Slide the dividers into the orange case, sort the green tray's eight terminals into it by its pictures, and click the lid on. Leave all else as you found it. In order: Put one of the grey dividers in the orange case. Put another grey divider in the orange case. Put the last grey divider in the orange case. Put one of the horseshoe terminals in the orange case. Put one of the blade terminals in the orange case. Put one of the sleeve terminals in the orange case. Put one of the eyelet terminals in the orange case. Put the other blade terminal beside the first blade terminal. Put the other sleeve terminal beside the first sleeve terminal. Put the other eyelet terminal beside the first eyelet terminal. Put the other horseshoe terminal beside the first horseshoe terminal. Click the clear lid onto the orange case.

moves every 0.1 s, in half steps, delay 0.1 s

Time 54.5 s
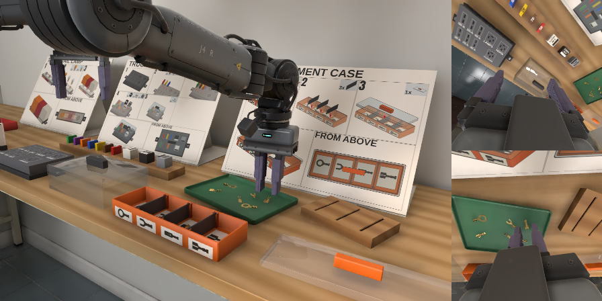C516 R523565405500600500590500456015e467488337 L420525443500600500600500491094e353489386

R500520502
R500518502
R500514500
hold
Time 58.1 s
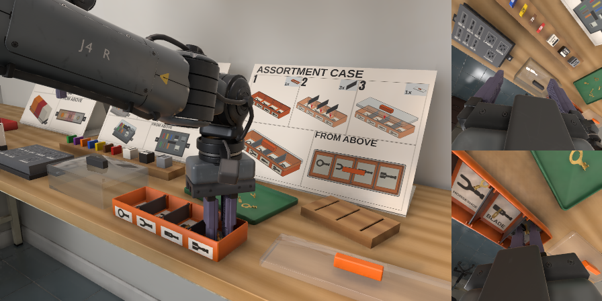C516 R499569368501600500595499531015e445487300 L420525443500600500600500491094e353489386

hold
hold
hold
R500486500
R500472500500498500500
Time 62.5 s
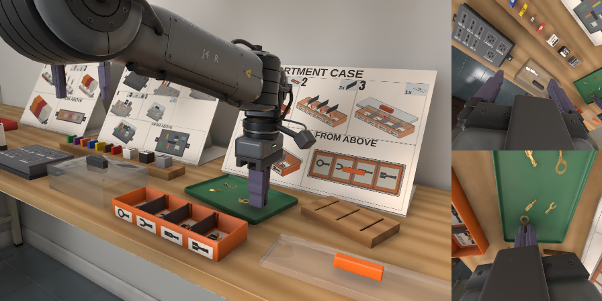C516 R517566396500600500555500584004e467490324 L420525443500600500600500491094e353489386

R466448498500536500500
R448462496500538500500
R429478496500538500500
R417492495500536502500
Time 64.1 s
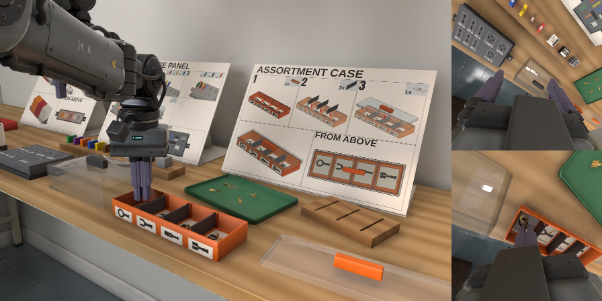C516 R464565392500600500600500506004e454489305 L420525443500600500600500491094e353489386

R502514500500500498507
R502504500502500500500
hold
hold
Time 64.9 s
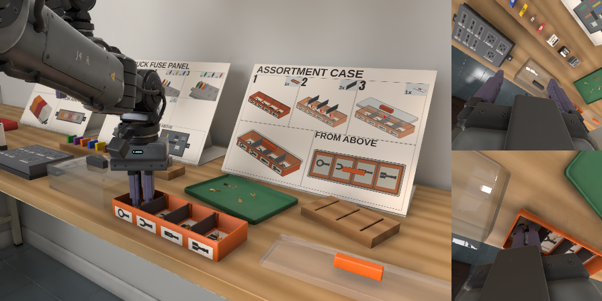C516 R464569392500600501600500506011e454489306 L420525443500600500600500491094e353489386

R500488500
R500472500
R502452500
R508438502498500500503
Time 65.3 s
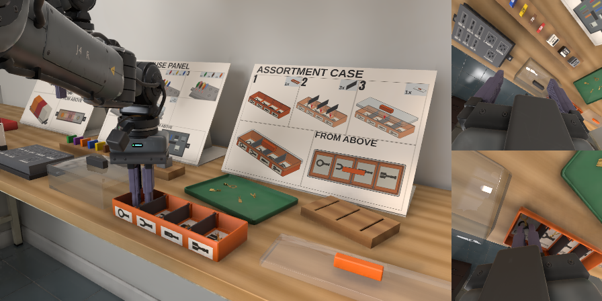C516 R464565392500600501600500506011e454489305 L420525443500600500600500491094e353489386

R526446510
R547464519500500500504
R567484528
R582500534
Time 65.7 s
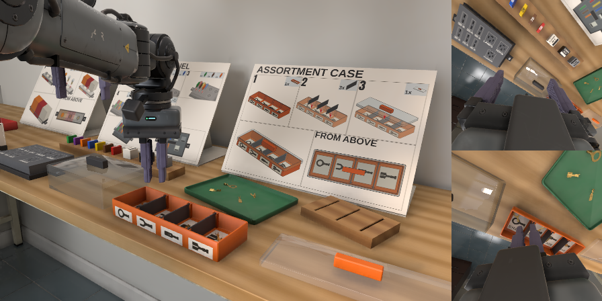C516 R471555395500600500600500506015e456489306 L420525443500600500600500491094e353489386

R590506536500498500500
R592506536500498500504
R590506536
R588508535
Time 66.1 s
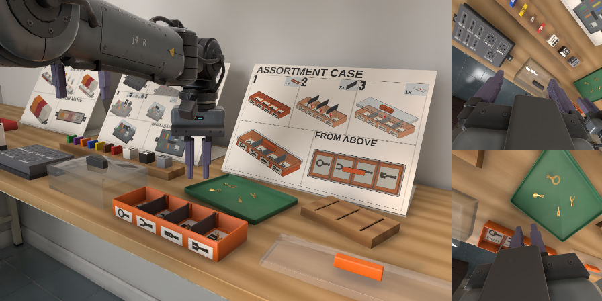C516 R491556403500600500600500507019e457491318 L420525443500600500600500491094e352489386

R581516531
R568526526500500498503
R543530516
R519526507
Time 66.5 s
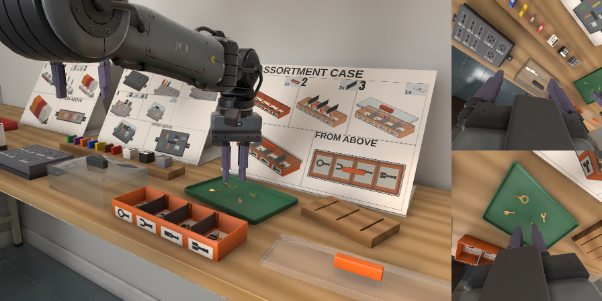C516 R507561410500600500600500507022e463490331 L420525443500600500600500491094e352489386

R504514501500500500500
R500504500
hold
R500500500
R500502500500500500489
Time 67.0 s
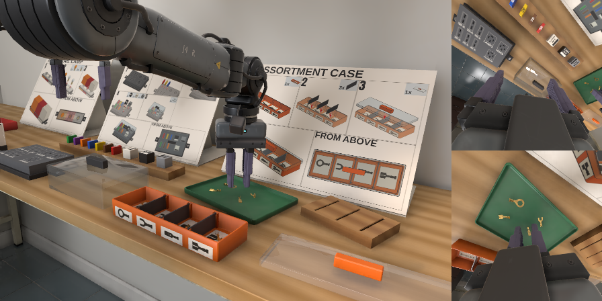C516 R508563410500600500600500508022e465489333 L420525443500600500600500491094e353489386

R502508500
R502516500
R502520500
R502520500
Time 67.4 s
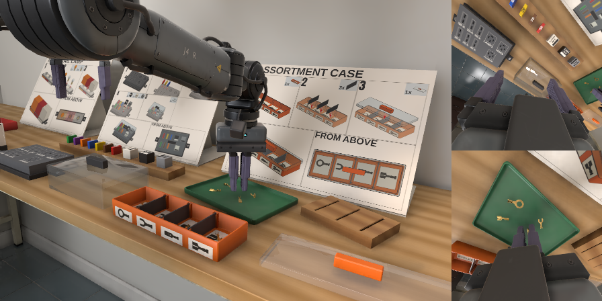C516 R509566410500600500600500508011e465489334 L420525443500600500600500491094e353489386

R502518500
R500514500
hold
hold
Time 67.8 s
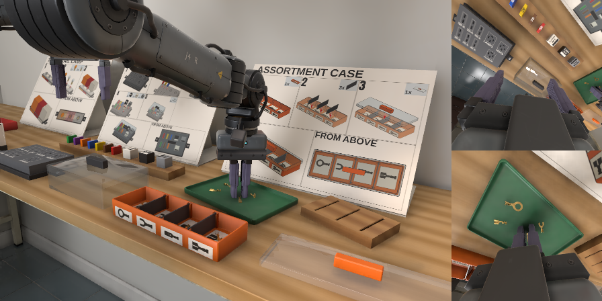C516 R509569410500600500600500508011e466489335 L420525443500600500600500491094e353489386

R500500500500498500489
hold
R500500500500500500500
hold
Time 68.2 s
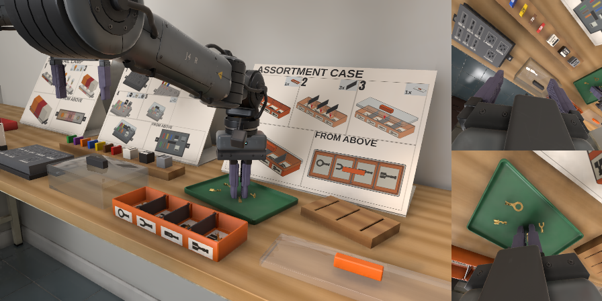C516 R509569410500600500600500508011e466489335 L420525443500600500600500491094e353489386

hold
hold
hold
hold
R500488500500496500500
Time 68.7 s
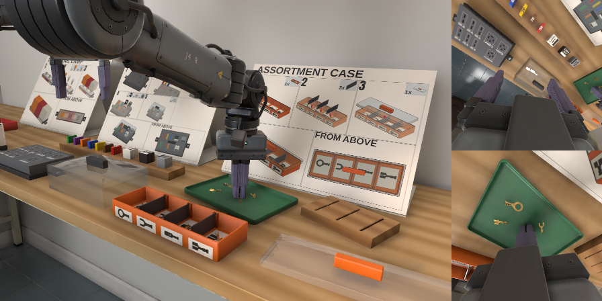C516 R509569410500600500600500508002e466489335 L420525443500600500600500491094e353489386

R499472498500488500500
R496454493500480500500
R491444486500472500500
R480448471500466500500
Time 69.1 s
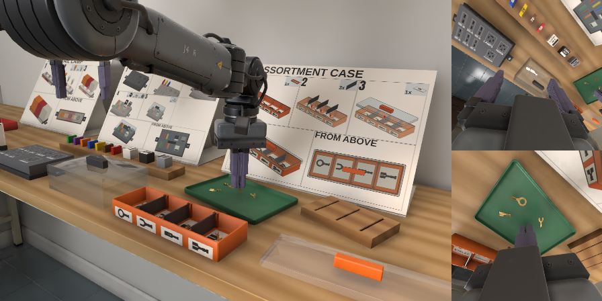C516 R508562409500600500598500519002e465489332 L420525443500600500600500491094e353489386

R469460456500464500500
R457478439500464500500
R449492428498464500500
R444500423498464501500
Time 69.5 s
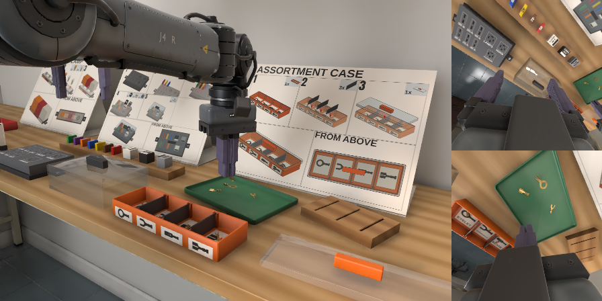C516 R501554399501600501589499545002e459491321 L420525443500600500600500491094e353489386

R445502421500464502500
R445502421500464500500
R448506424500466500500
R460520441500472502500
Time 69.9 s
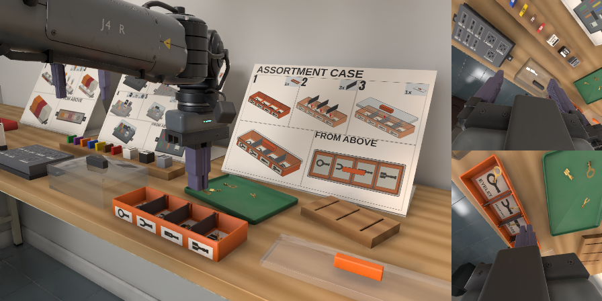C516 R489554381501600500574499568002e450488303 L420525443500600500600500491094e353489386

R472534463500482502500
R486550480500490500500e512494476
R496558491
R499548498
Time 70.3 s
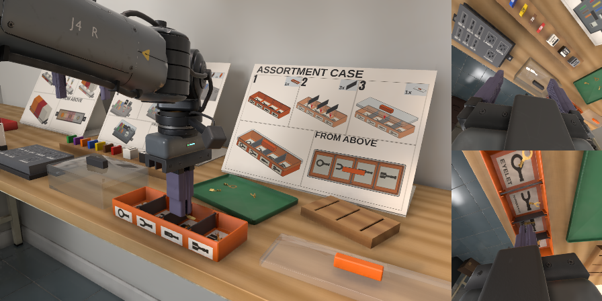C516 R483563374500600500564500576002e449486294 L420525443500600500600500491094e353489386

R500530502500500500510
R502514500500502500507
hold
R500500500500500500500
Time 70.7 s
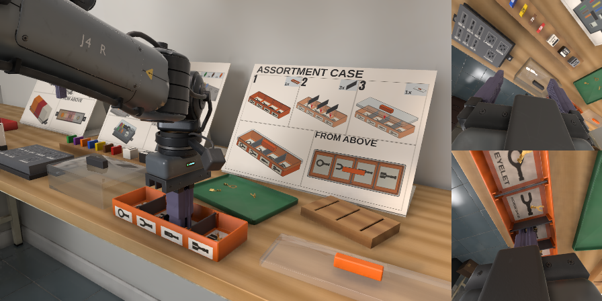C516 R483569374500600500565500576011e451486294 L420525443500600500600500491094e353489386

hold
hold
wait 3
R500484500
R500466500500498500503
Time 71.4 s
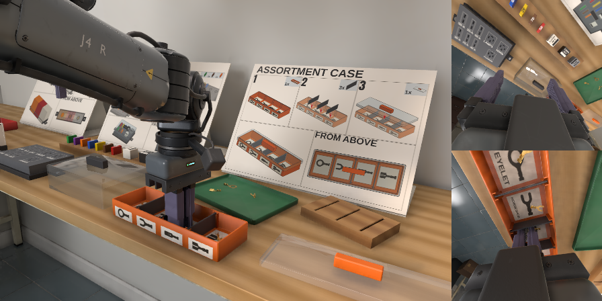C516 R483569374500600500565500576009e451486294 L420525443500600500600500491094e353489386

R501446506500492500500
R504436517500486500506
R512452544500478500500
R522478571500474500504
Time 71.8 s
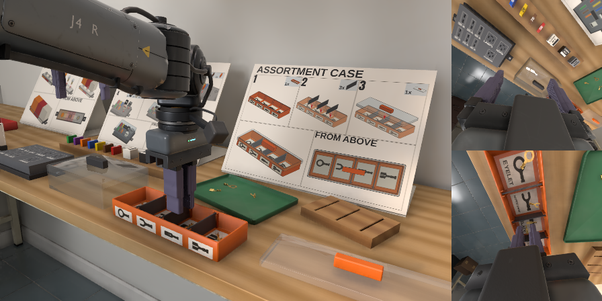C516 R484558375500600500560500580015e448486295 L420525443500600500600500491094e353489386

R528494593500472500500
R530502601500470500503
R529506603500470500500
R529510603500472500504
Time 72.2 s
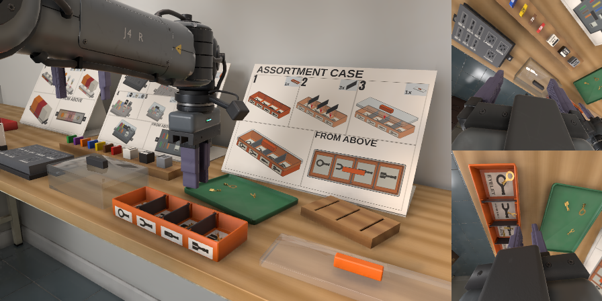C516 R489556394500600500542500591022e455490312 L420525443500600500600500491094e352489386

R529518595500472500500
R524528580500472500500
R513530548500478500500
R504526519502486500500
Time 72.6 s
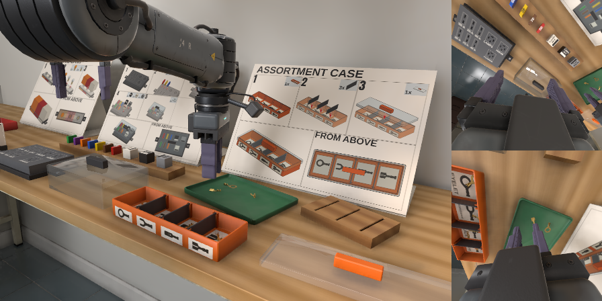C516 R495560415500600500521500598026e467489332 L420525443500600500600500491094e352489386

R501516502502492500500
R500504498500498498503
hold
hold
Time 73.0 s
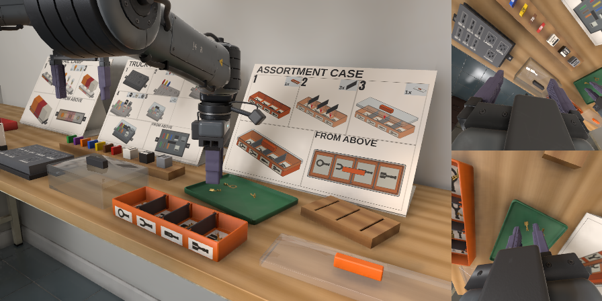C516 R496563417500600500514500599026e470489334 L420525443500600500600500491094e352489386

hold
hold
hold
hold
R500508500500502502486
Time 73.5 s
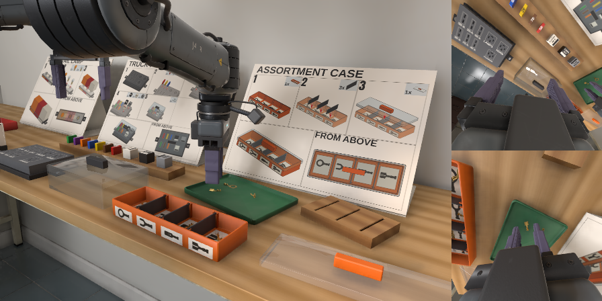C516 R496563417501600500515500599029e470489334 L420525443500600500600500491094e353489386

R500518500
R498522501502504500500
R498522500
R498518500500502500500
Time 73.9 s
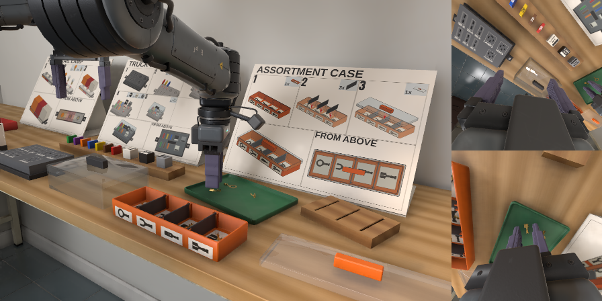C516 R496566417500600500516500599018e471488335 L420525443500600500600500491094e353489386

R500512500
R502506500
hold
hold
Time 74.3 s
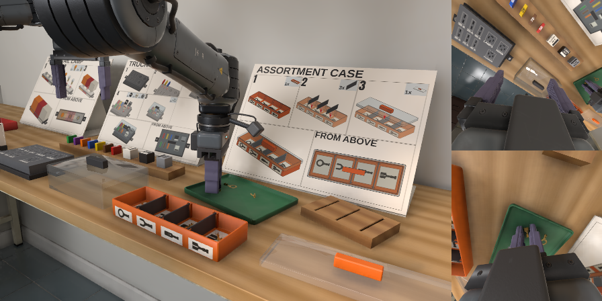C516 R496569417500600500517500598015e472488335 L420525443500600500600500491094e353489386

R500500500500500500485
hold
hold
hold
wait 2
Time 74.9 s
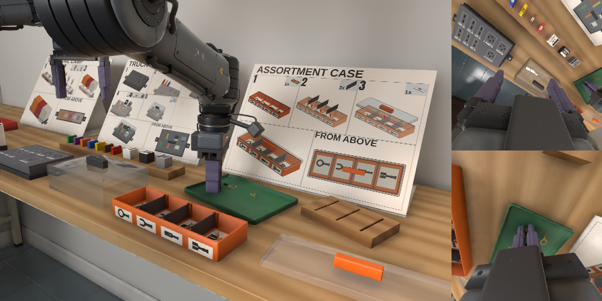C516 R496569417500600500517500598008e472488335 L420525443500600500600500491094e353489386

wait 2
R500486500
R499470498500502500500
R498448489500504500500
R500436473500506500500
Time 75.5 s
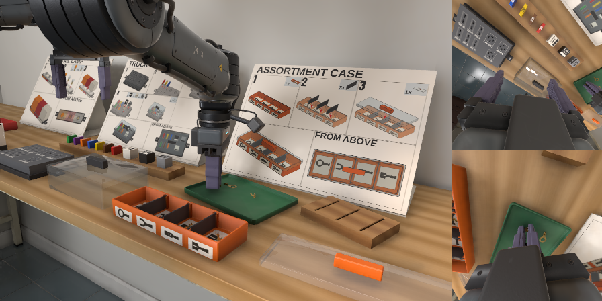C516 R496566417500600500518500598008e471489334 L420525443500600500600500491094e353489386

R503446445500506500500
R505466419498506500500
R504484404498506500500
R503496398500506500500
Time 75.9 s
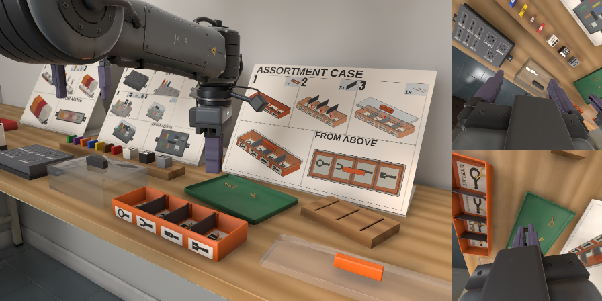C516 R496555406500600501522499597008e462490325 L420525443500600500600500491094e353489386

R502502396500506502500
R504502396498506501500
R505502400498506500500
R504504402500506500500
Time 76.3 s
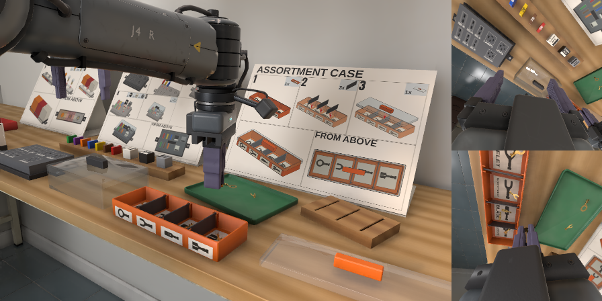C516 R497554383500600500527500596008e450490310 L420525443500600500600500491094e353489386

R502520420500504500500
R500538447
R503550472e521494462
R502556490500502500500e529498474
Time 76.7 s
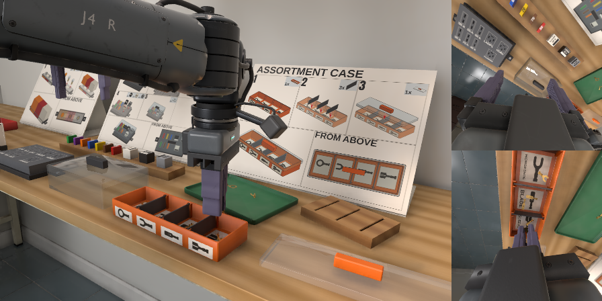C516 R497558366500600500530500596008e444487299 L420525443500600500600500491094e353489386

R498546500
R500528500500500500510
R500514500500500500507
hold
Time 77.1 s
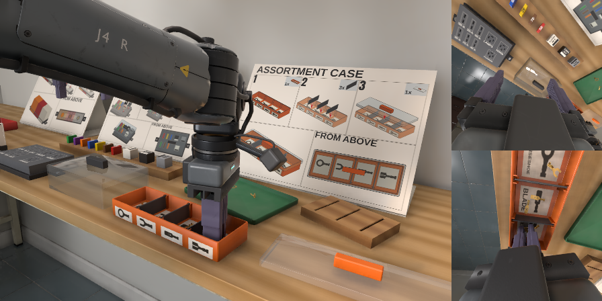C516 R498568365500600500530500595008e450487295 L420525443500600500600500491094e353489386

R500500500
hold
hold
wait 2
R500488500
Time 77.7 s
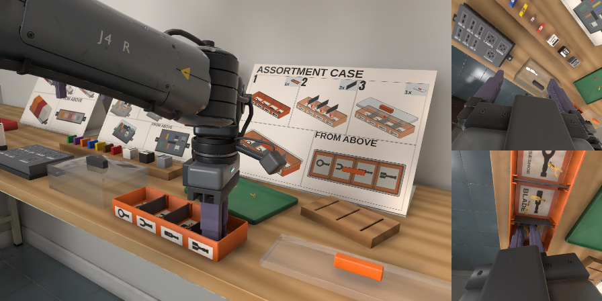C516 R498569365500600500530500595015e450487295 L420525443500600500600500491094e353489386

R500472502
R501452504
R501438513500502500500
R500448533500504500500
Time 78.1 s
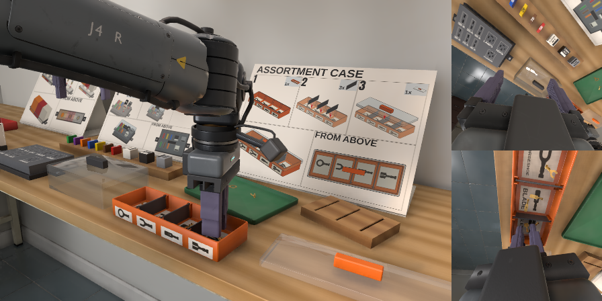C516 R498563365500600500530500595015e446487297 L420525443500600500600500491094e353489386

R501468556500504500503
R506488579500504500500
R507500594500506500500
R506504598500506500500
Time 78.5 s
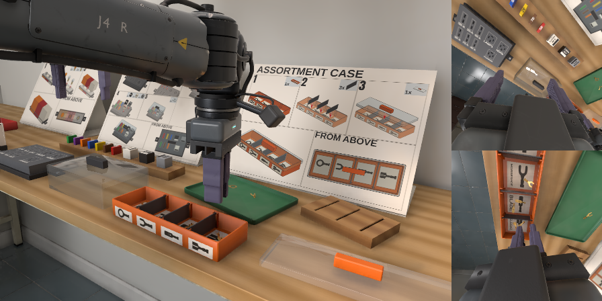C516 R498555377500600500533500594015e447489306 L420525443500600500600500491094e353489386

R503504599500506500504
R505504600500506500500
R505504600500504500500
R505504600500504500500
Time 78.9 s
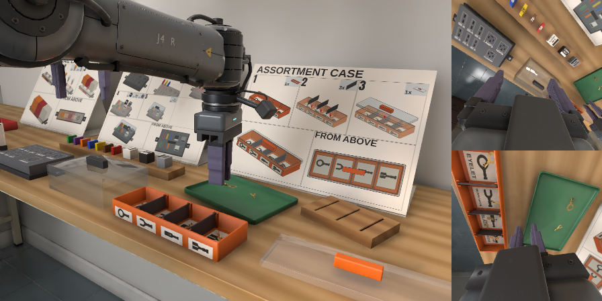C516 R499556399500600500538500593019e459491320 L420525443500600500600500491094e352489386

R504506597502506500500
R504516589502506500500
R503526575500504500503
R504528546500504498500
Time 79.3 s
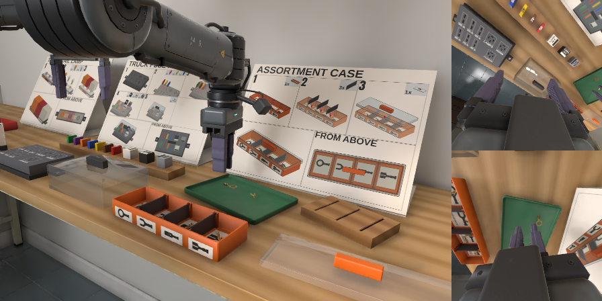C516 R500558420499600500541500591019e469488337 L420525443500600500600500491094e352489386

R501524521
R499516504
hold
R500500500
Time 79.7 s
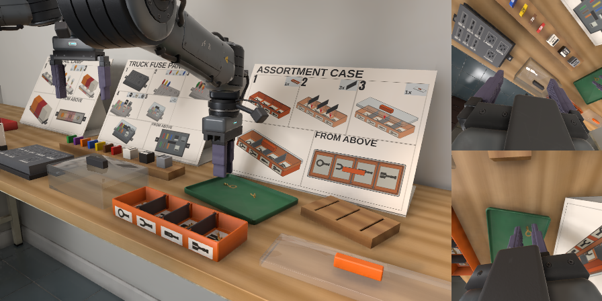C516 R501563426500600500543500590022e473486344 L420525443500600500600500491094e352489386

hold
hold
hold
R500508500500500500490
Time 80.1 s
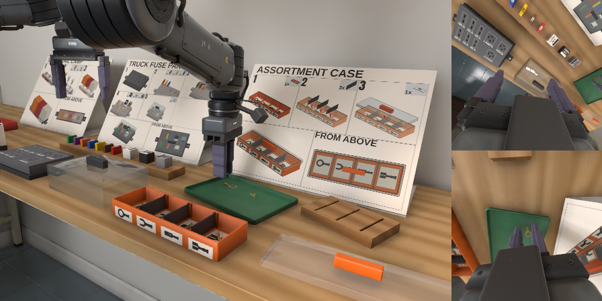C516 R501563426500600500543500590022e473486344 L420525443500600500600500491094e353489386

R500516500
R500520500
R500520500
R500518500
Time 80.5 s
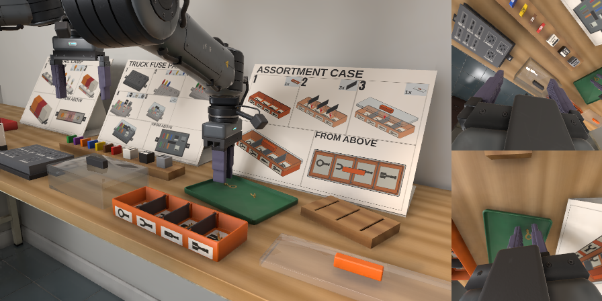C516 R501567426500600500543500590018e474486344 L420525443500600500600500491094e353489386

R500514500
hold
hold
R498500500500500500488
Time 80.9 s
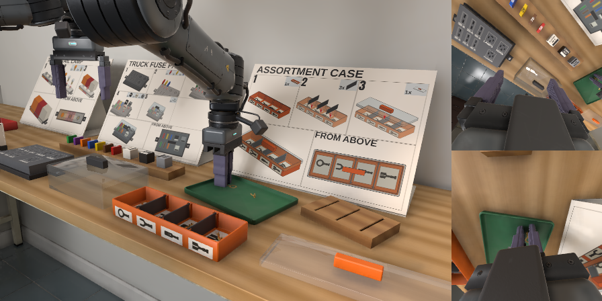C516 R501569426500600500543500590012e474485345 L420525443500600500600500491094e353489386

hold
hold
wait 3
R500490500500506502500
R500478498500512502500
